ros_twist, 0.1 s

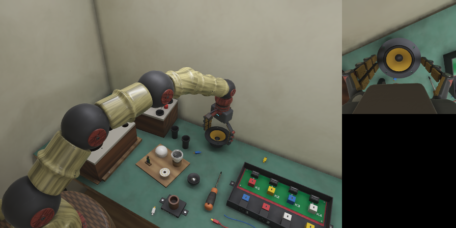R 810 -138 63, 0 0 -100, -24 -97 0, 127. Base. Camera -31 -477 954, 61 45 -65, 59 -81 0

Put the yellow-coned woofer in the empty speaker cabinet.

twist: {linear: {x: -0.045, y: 0.029, z: 0.236}, angular: {x: -0.02, y: -0.03, z: 0.23}}
gripper: {position: 0.115}
cmd_vel: {linear: {x: 0.000, y: 0.000}, angular: {z: 0.00}}
